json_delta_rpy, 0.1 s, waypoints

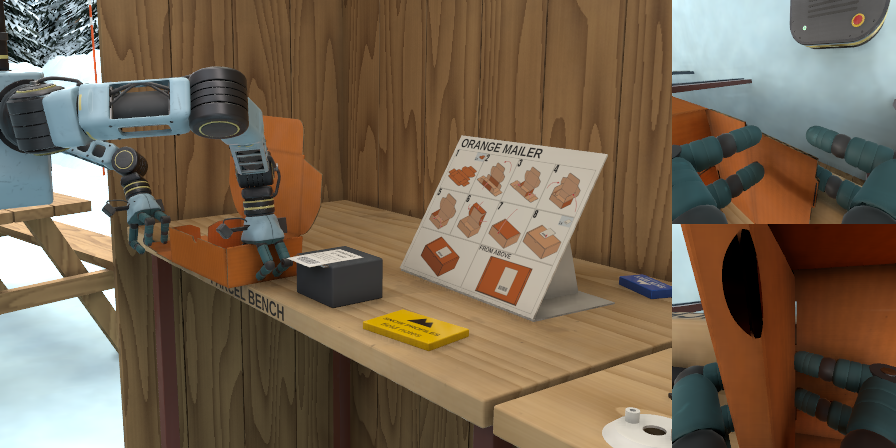R 469 -226 857, 1 -16 -99, 2 99 -16, 4, tips 19 -7 107, 19 13 107, -19 14 107, -19 -7 107. L 395 148 857, 0 -54 -84, -1 84 -54, 34, tips 19 25 110, 19 -25 110, -19 -25 110, -19 25 109. Base. Camera -294 -1544 1289, 56 80 -20, 82 -58 0

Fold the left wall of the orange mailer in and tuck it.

{"right": {"position": {"x": -0.7, "y": -2.8, "z": -8.8}, "rotation": {"roll": -0.7, "pitch": 0.4, "yaw": -0.2}, "grip": 0.00, "thumb": {"thumb_x": 0.0, "thumb_y": 2.1, "thumb_z": -1.9}, "index": {"index_x": 0.0, "index_y": -5.5, "index_z": -2.8}, "middle": {"middle_x": 0.0, "middle_y": -6.1, "middle_z": -3.0}, "ring": {"ring_x": 0.0, "ring_y": 4.3, "ring_z": -2.8}}, "left": {"position": {"x": 34.6, "y": -28.6, "z": 60.2}, "rotation": {"roll": 2.7, "pitch": 0.0, "yaw": -1.5}, "thumb": {"thumb_x": 0.0, "thumb_y": 0.1, "thumb_z": 0.4}, "index": {"index_x": 0.0, "index_y": -0.3, "index_z": 0.2}, "middle": {"middle_x": 0.0, "middle_y": 0.1, "middle_z": 0.1}, "ring": {"ring_x": 0.0, "ring_y": 0.1, "ring_z": 0.0}}, "base": {"forward": 0.1, "left": 0.4, "turn_left": 0.0}}
